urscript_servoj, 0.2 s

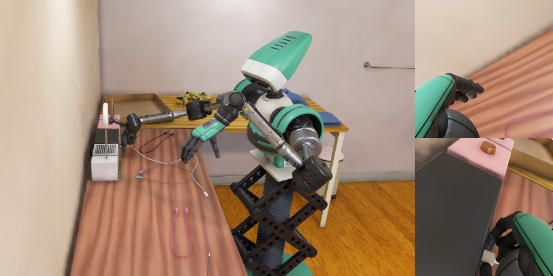R joints 65 42 -54 66 24 -96 121, 620 -449 30, 24 -5 -97, -21 -98 0, 5, tips 13 34 106, 18 63 108, 6 45 63, -10 43 56, -22 42 51. L joints 74 69 -31 121 74 -98 40, 468 285 319, 0 0 -100, -100 0 0, 96, tips 15 12 123, 21 -106 124, 4 -106 125, -12 -107 122, -28 -104 102. Torso joints 214. Base. Camera 891 1429 893, -33 -86 -38, -94 33 7
servoj([1.1312, 0.7353, -0.9475, 1.1515, 0.4249, -1.6727, 2.1172]) # right
rq_move(241) # right
set_thumb([0.013, 0.034, 0.106]) # right
set_index([0.018, 0.063, 0.108]) # right
set_middle([0.006, 0.045, 0.063]) # right
set_ring([-0.010, 0.043, 0.056]) # right
set_little([-0.022, 0.042, 0.051]) # right
servoj([1.2999, 1.2109, -0.5464, 2.1140, 1.2870, -1.7113, 0.7043]) # left
rq_move(0) # left
set_thumb([0.015, 0.012, 0.123]) # left
set_index([0.021, -0.106, 0.124]) # left
set_middle([0.004, -0.106, 0.125]) # left
set_ring([-0.012, -0.107, 0.122]) # left
set_little([-0.028, -0.104, 0.102]) # left
set_torso([0.214])
set_base([0.000, 0.000, 0.0000])

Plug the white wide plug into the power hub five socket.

servoj([1.1284, 0.7588, -0.9991, 1.2018, 0.4251, -1.7264, 2.0770]) # right
rq_move(230) # right
set_thumb([0.013, 0.030, 0.106]) # right
set_index([0.017, 0.066, 0.107]) # right
servoj([1.2965, 1.2128, -0.5469, 2.1152, 1.2865, -1.7083, 0.7046]) # left
set_torso([0.215])
set_base([0.000, 0.000, -0.0004])
